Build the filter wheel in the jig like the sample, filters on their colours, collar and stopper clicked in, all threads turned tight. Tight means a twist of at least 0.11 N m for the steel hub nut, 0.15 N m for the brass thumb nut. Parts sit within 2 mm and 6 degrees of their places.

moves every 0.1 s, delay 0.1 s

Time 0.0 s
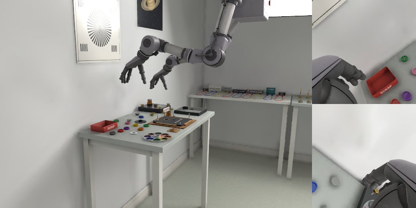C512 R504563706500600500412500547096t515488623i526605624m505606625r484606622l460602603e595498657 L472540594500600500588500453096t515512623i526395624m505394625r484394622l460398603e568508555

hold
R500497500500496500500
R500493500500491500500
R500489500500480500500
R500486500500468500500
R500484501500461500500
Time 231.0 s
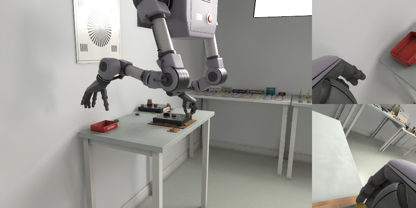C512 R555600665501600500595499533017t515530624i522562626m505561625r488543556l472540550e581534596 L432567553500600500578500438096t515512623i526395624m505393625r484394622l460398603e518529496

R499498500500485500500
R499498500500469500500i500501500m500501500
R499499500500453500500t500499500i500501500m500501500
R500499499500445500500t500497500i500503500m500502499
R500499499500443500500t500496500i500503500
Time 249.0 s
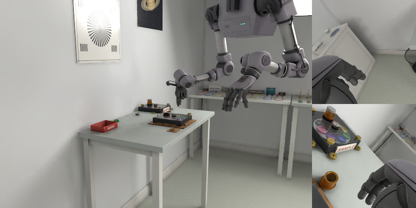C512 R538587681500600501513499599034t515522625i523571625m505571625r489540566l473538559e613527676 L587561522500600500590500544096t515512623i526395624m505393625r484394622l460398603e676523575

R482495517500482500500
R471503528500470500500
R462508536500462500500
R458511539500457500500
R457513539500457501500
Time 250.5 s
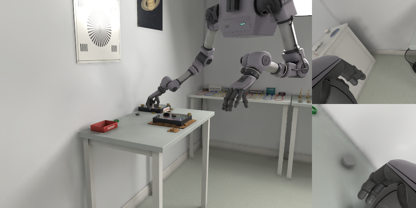C512 R494603722500600500401499514034t515522625i523571625m505571625r489540566l473538559e587511719 L587561522500600500590500544096t515512623i526395624m505393625r484394622l460398603e676523575

hold
hold
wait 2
R500501499
hold
hold
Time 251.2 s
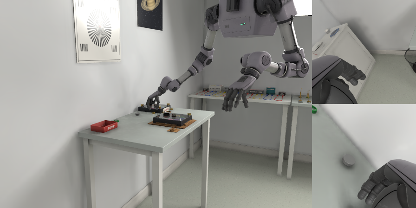C512 R494604722499600500401499514034t515522625i523571625m505571625r489540566l473538559e587512718 L587561522500600500590500544096t515512623i526395624m505393625r484394622l460398603e676523575

hold
R500504500
R501508500
R501511500
R500511501
R499510500
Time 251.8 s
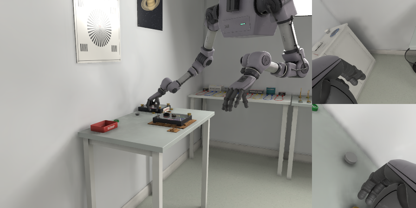C512 R495607722500600500401500514034t515522625i523571625m505571625r489540566l473538559e586513716 L587561522500600500590500544096t515512623i526395624m505393625r484394622l460398603e676523575

R500509499
R501506500
R500502500
hold
hold
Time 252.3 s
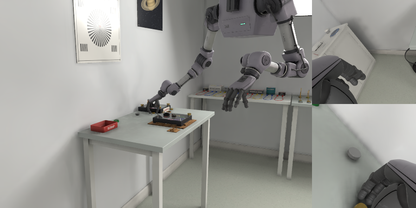C512 R494610722499600500401499514034t515522625i523571625m505571625r489540566l473538559e585516713 L587561522500600500590500544096t515512623i526395624m505393625r484394622l460398603e676523575

Rt500502500i500498500m500499500
Rt500505500i500495500m500495500
Rt500505500
Rt500505500i500495500m500495500
Rt500505500i500495500m500495500
Rt500505500i500495500m500495500
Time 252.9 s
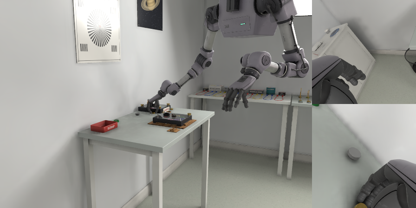C512 R494610722499600500401499514022t515528625i522565625m505566625r489540566l473538559e585516713 L587561522500600500590500544096t515512623i526395624m505393625r484394622l460398603e676523575

Rt500505500i499495500m500495500
Rt500501500i500499500m500499500
Rt500507498i500497499m500498499r500500499
Rt501513496i500495498m500495498r500500497l500500497
R500499500t501516495i499493498m500493497
R500494500r500500497
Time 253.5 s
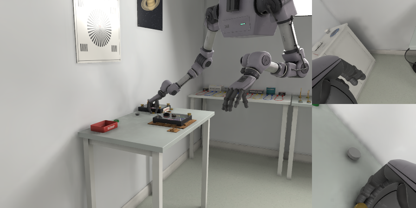C512 R494610722499600500401499514017t515531625i522562625m505563626r489540565l473538559e585516713 L587561522500600500590500544096t515512623i526395624m505393625r484394622l460398603e676523575

R500487500500499500500i499492498m500491497r500500497l500500498
R500479498500496500500l500500498
R500476493500490500500r500500497l500500498
R501479483500478500500
R502484474500467499500r500501497l500501498
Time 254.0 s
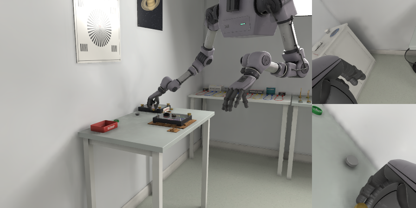C512 R495603721499600501400499507016t515531624i522561626m505563626r489540560l473538555e588511719 L587561522500600500590500544096t515512623i526395624m505393625r484394622l460398603e676523575

R502489469500462499500
R501492469500461499500
R501493469499462499500m500492496r500501498l500501498
R501493466499458499500
R502494462499453500500
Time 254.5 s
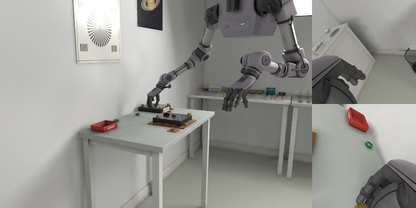C512 R496597706500600501416501446016t515531624i522561626m505563626r488541557l473539552e582503727 L587561522500600500590500544096t515512623i526395624m505393625r484394622l460398603e676523575

R502494459499450500500
R502495458499448499500
R502495457499446499500
R502496457499447499500
R502497456500446499500
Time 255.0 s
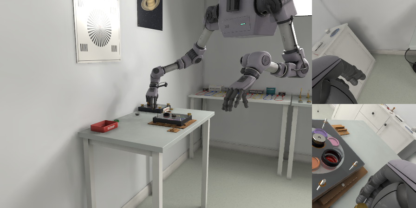C512 R497594685499600501490501401016t515531624i522561626m505563625r488542556l472540551e568509716 L587561522500600500590500544096t515512623i526395624m505393625r484394622l460398603e676523575

R502498456501446499500
R502499457501448499500
R502499458501450499500
R502499465501458498500
R502500473501468498500
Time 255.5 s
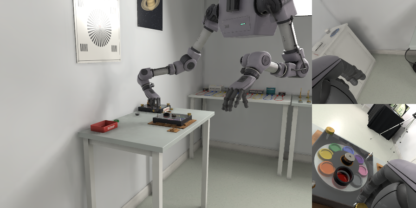C512 R498594664499600500575501434016t515531624i522561626m505563625r488542556l472540551e552519683 L587561522500600500590500544096t515512623i526395624m505393625r484394622l460398603e676523576

R501501484501480499500
R501501492501490500500
hold
hold
hold
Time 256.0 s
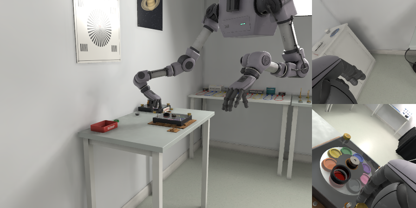C512 R498594656500600501593501462016t515531624i522561626m505563625r488542556l472540551e548519669 L587561522500600500590500544096t515512623i526395624m505393625r484394622l460398603e676523575

hold
hold
R504500504
R509501507
R510503508
R508505505
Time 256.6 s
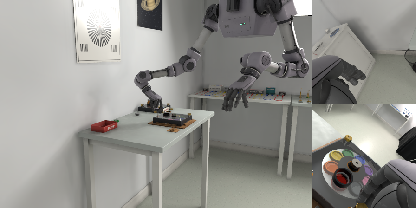C512 R501594658500600501593501462016t515531624i522561626m505563625r488542556l472540551e550520671 L587561522500600500590500544096t515512623i526395624m505393625r484394622l460398603e676523575

R504505502499500500500
R501505501
R500506501
R499506500
R500506500
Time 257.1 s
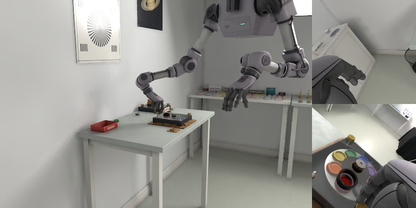C512 R502597659500600500593500462016t515531624i522561626m505563625r488542556l472540551e552520672 L587561522500600500590500544096t515512623i526395624m505393625r484394622l460398603e676523575

R500506500
hold
hold
R500500500500524500500
R500501500500547500500
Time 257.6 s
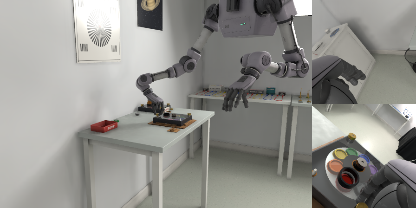C512 R502599658500600500591500459016t515532624i522561626m505563625r488542556l472540551e551520671 L587561522500600500590500544096t515512623i526395624m505393625r484394622l460398603e676523575

R501501501500558501500
R501500500500560501500
R501500500499559501500
R501500499499559501500
R500501499499558501500
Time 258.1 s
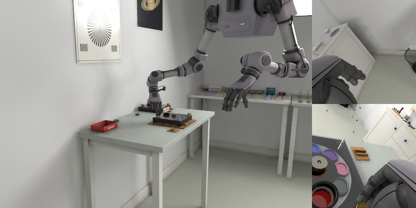C512 R503599658500600502510502401016t515532624i522561626m505563625r488542556l472540551e568522694 L587561522500600500590500544096t515512623i526395624m505393625r484394622l460398603e676523575

R500501499499558501500
R500500499499556501500
R500500499499554501500
R499501499500554501500
R499501499501554501500
